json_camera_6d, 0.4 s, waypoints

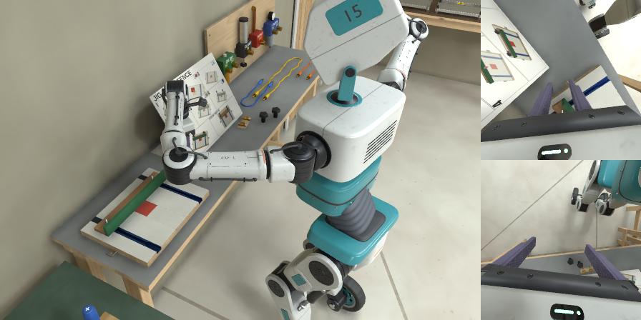R 363 -374 1514, 1 78 63, -69 46 -56, 128. L -199 -18 1384, 1 77 63, 53 53 -66, 42. Base. Camera 965, 0 -77 -63
{"right": {"position": [0.363, -0.374, 1.514], "rotation": [0.725, 0.431, -0.537, -0.688, 0.460, -0.561], "gripper": 0.128}, "left": {"position": [-0.199, -0.018, 1.384], "rotation": [0.846, -0.342, 0.410, 0.533, 0.534, -0.656], "gripper": 0.042}, "base": [0.000, 0.000, 0.000]}

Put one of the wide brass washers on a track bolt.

{"right": {"position": [0.363, -0.374, 1.514], "rotation": [0.725, 0.431, -0.537, -0.688, 0.459, -0.561], "gripper": 0.128}, "left": {"position": [-0.104, -0.091, 1.474], "rotation": [0.977, -0.141, 0.161, 0.214, 0.617, -0.758], "gripper": 0.042}, "base": [0.000, 0.000, 0.000]}
